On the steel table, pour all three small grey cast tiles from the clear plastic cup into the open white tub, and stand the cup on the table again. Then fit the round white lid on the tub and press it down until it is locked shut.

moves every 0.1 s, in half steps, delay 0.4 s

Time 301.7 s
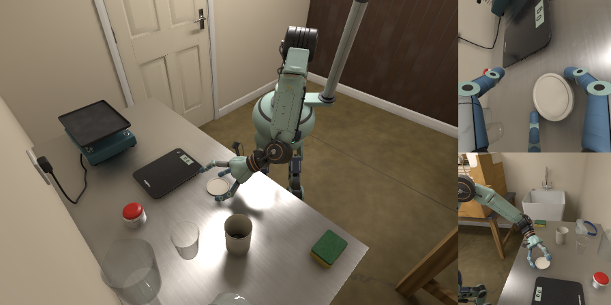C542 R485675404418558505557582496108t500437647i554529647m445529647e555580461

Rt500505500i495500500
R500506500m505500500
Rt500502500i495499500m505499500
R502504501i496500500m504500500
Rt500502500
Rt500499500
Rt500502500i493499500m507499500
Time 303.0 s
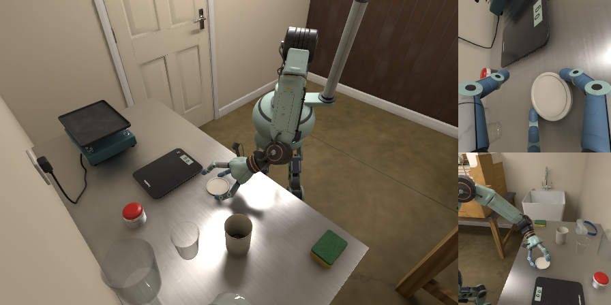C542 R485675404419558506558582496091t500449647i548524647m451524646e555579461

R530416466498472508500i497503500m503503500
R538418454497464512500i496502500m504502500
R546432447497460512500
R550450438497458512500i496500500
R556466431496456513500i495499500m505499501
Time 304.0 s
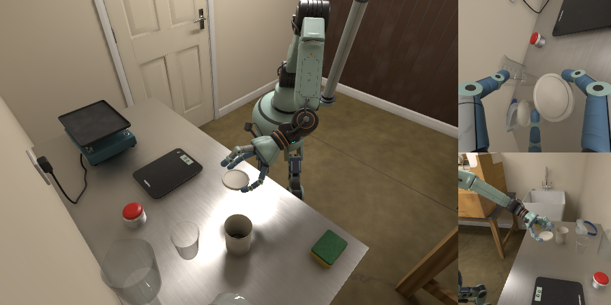C542 R505643380420543458538590519096t500446647i549529646m451530647e565564476

R532502462i493498501m507497500
R519502474499498502500
R512502484i492497501
R506502492i492497500m508498499
hold
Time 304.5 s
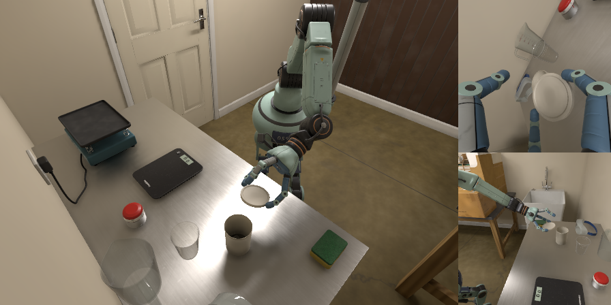C542 R518642365428538442529593524095t500446647i549528646m451528647e568567472

Ri492498499
Ri491498499
Rm508498500
Ri491499500m509499500
R497500496i491499500
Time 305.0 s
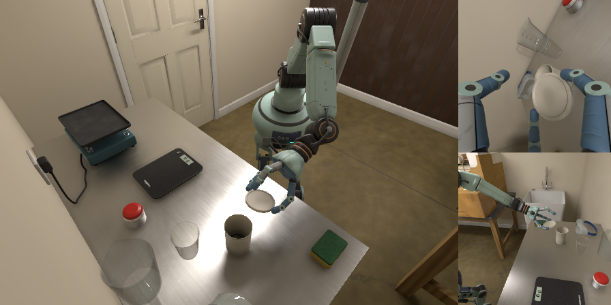C542 R519643363428537441529593524094t500446647i549527647m451527646e569569470

R486502487m510499500
R473508473i490499500
R461512461499500502500
R455512456m510499500
R456514458499500502500i489500500m511499500
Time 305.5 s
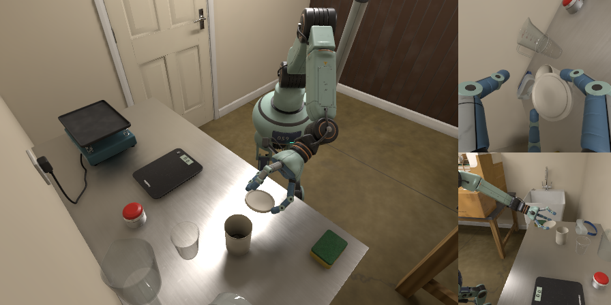C542 R518642361428537441529593524094t500446647i548527646m451527646e568569470

R464516465
R476518477499500502500
R488516488
R493510492m512498501
R492504494i488498500
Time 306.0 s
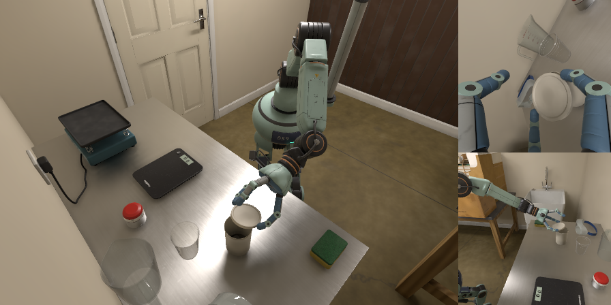C542 R507646351428536441528593524095t500446647i548528647m451528646e563578461

R490502493501500498500i488498499
R490502493504500495500m513498500
R492504494509500491500
R492506494512500484500m513498499
R494508495513500482500i487498500
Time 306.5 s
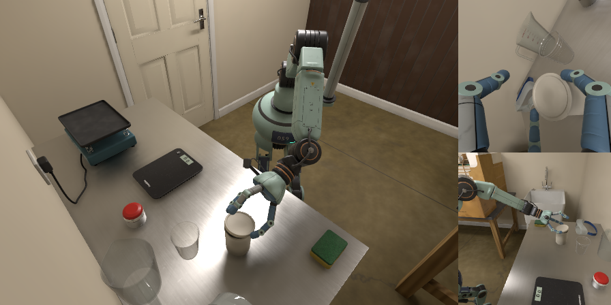C542 R504649348428536441528593524095t500446647i548528647m451528647e562581459

R495508496513498482500
R497508496511498487500m513498499
R499506497506500492500m514498499
R501506498503500495500
R500504500i486501500
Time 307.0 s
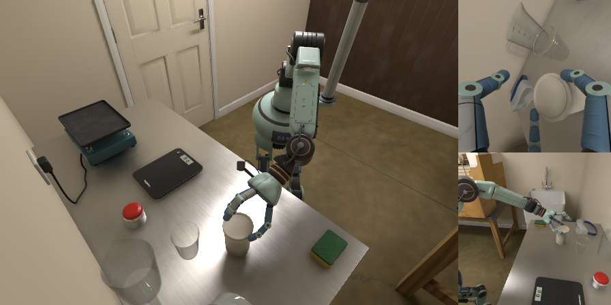C542 R503651346433551446539586533094t500446647i548527646m452527647e560582458

Ri485502500
Ri485502499
Rt500493500i490506500m508502500
Rt500487500i497511501m501506501
R500500500i499512501m499507501
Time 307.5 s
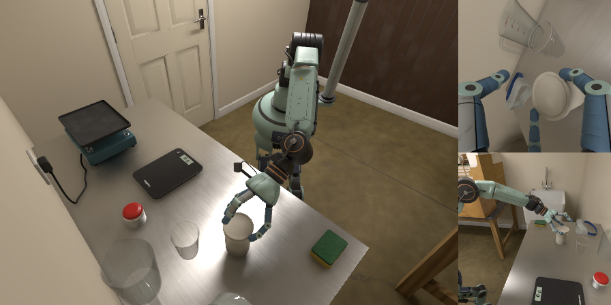C542 R503651346436556448542583536093t500446647i549525647m452527647e559583458

Ri501510501m498506501
R500498500i502507500m497504500
Ri502506500m496502500
R500496500i506497499m494500499
R501492503i507494499m494499499
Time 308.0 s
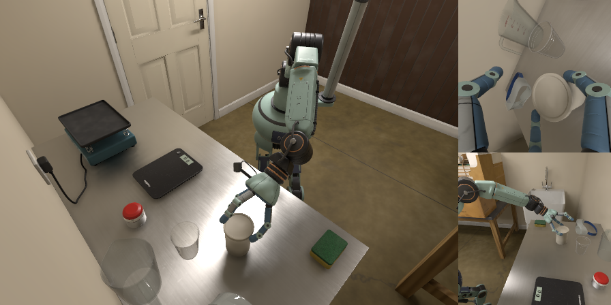C542 R502651346436556448543583536111t500433647i550537648m449534648e559583458

R503488504
R502484505
R502482505
R502484505
R503488504
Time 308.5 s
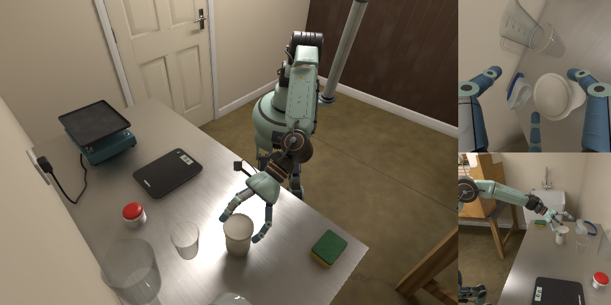C542 R503650347436556447543583536117t500433647i557534647m443534647e559582459

R501494503
hold
R500500500
hold
Rt500508500i495497500m505497500
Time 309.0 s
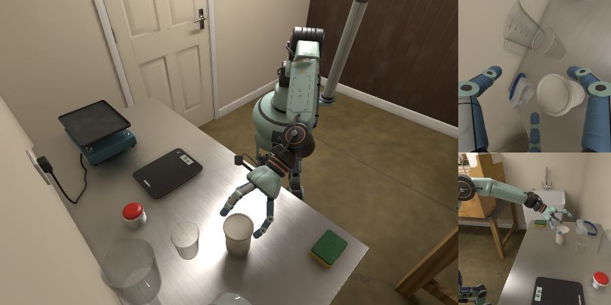C542 R503646348436556447543583536118t500433647i557534647m442534647e560580460

R500502500t500514500i490494500m510494500
R500504500i490494500m510494500
R500506500i490494500m510494500
R501506498i490494500m510494500
R501508498t500502500i490494500m510494500
R501508498t500505500i490494500m510494500
R500510500t500508500i496497500m505497500
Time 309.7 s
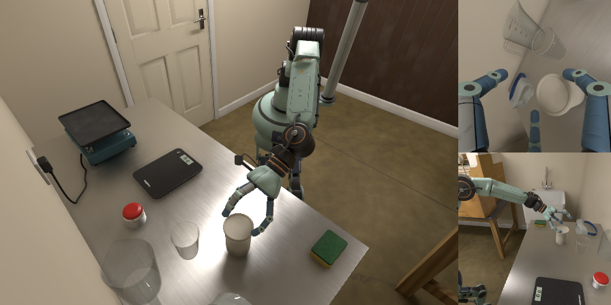C542 R503647348436556447543583536095t500446647i548528647m451528647e560580460

R500512500t500511500i496497500m504497500
R499512497t500507500i499499500m500499500
R499510497t500502499i493496499m506496499
Rt500504500i497499500m503499500
R500504500t500504499i496498499m504498499
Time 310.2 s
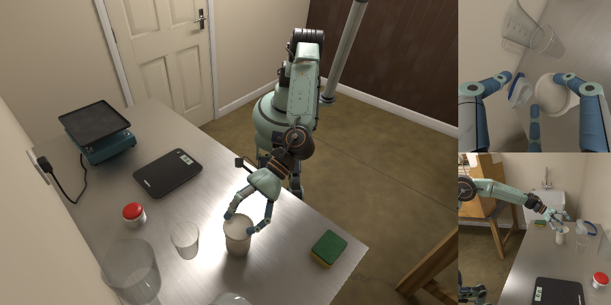C542 R503650348436556447543583536070t500455647i536521647m464521647e560581459

Rt500504500i501500500m500500501
Ri497498500m503498500
Ri501501501m499501501
R500508500m499501500
R500516500i502501500
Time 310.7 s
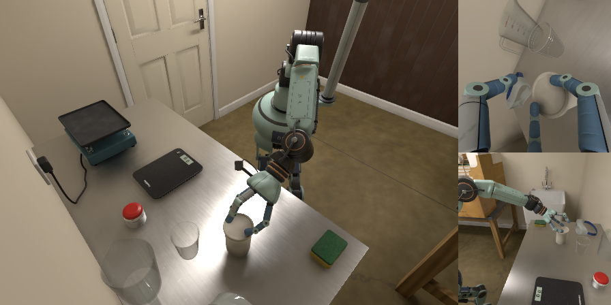C542 R503651347436556447543583536059t500461646i532518646m468518646e559582459

R500524500m498502500
R498530499502500501500i502504500
R498532499i503506501m497507501
R496534498i504508502m496508502
R495536496i503513503m496514503
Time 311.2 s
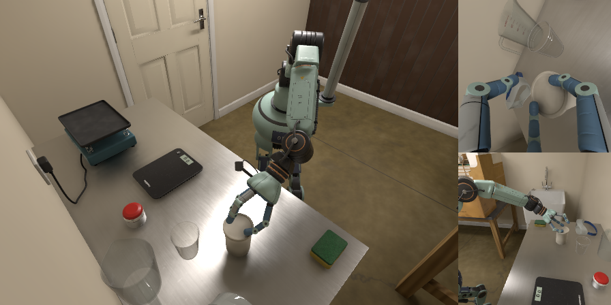C542 R503652347436555447543583536055t500462646i531515646m469515646e559582458

R494536495i504516503m496517503
R493536497i504519504m495520504
R491538496i505521504m494522504
R492538494i506523504m494524504
Ri507525504m493526504
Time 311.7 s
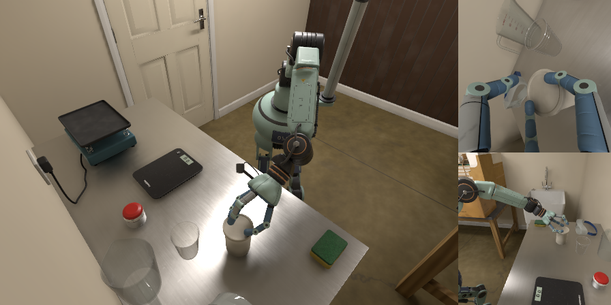C542 R504654348435555447542584535052t500462646i532507644m469507644e560583458

Ri507527504m493528504
Ri508529504m492530504
R496506494501500498500i508531504m491531504
R496508494503500499500i509532503m490533503
R494516495i510528502m489528501
R497504501i509525500m489525500
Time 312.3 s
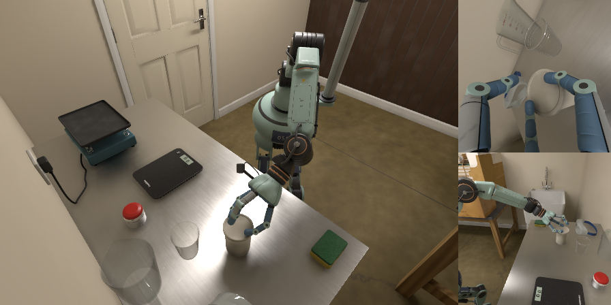C542 R504654348435554447542584535053t500462646i532509645m469509645e560583458

R498480499504500497500i510524500
R500456500m489521500
R502442501i508513499m492513499
R500456500i498495500m501493500
R500486500i492484500m507482500
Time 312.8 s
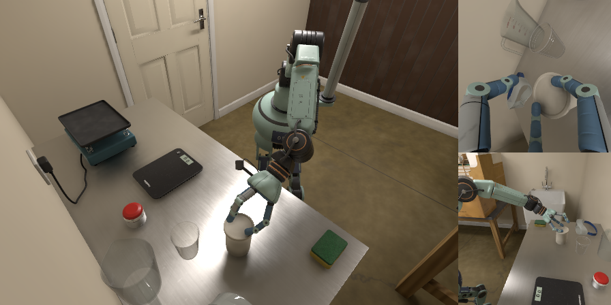C542 R503649347436555447542583536069t500462646i534529648m466529648e560581459

Ri492483499m508481499
R500500500i495486499m506487499
Rt500495500i503494499m498496499
R506482505t500483500i515504500m486506500
R516458512t500472500i524512500m476513500
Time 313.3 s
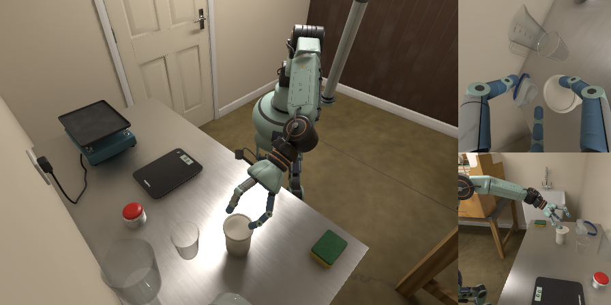C542 R503641347436556448542583536068t500462646i534527647m464525647e560578461

R535448528t500464500i531517500m470517500
R556452545t500474500i525515499m475514499
R560464549i515509499m485509499
R551480542t500493499
R529492523
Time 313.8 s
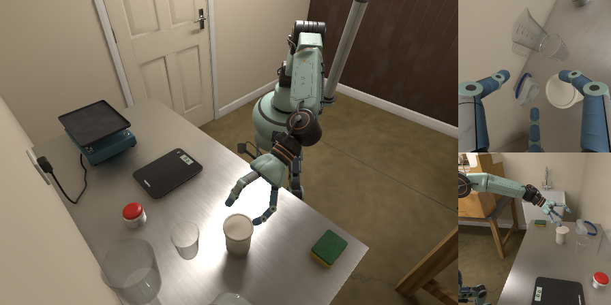C542 R507634350436556447542583536114t500434647i556532648m444532648e562574466

R510498507t500499500
hold
R500502500
hold
hold
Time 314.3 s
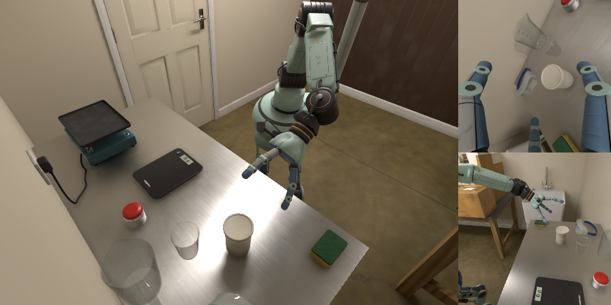C542 R518628359436556447542583536142t500417646i571541647m429541647e567565474

hold
hold
hold
hold
hold
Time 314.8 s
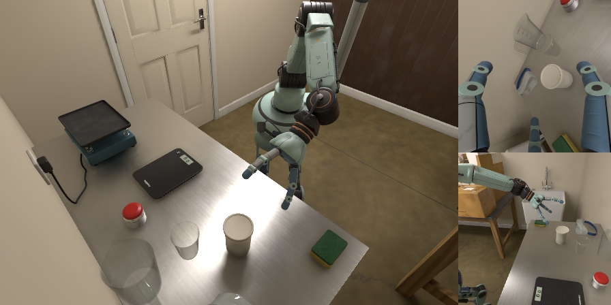C542 R518628359436556448542583536142t500418647i571541647m429541647e567565474

hold
hold
hold
hold
hold
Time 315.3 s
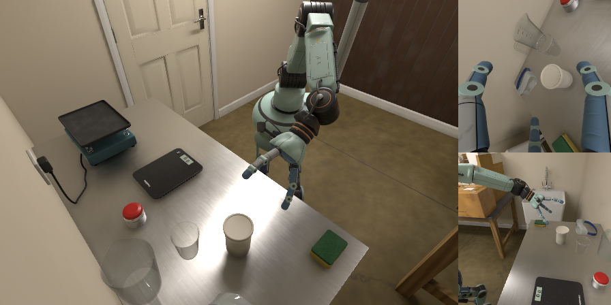C542 R518628359436556448542583536142t500418647i571541647m429541647e567565474

done
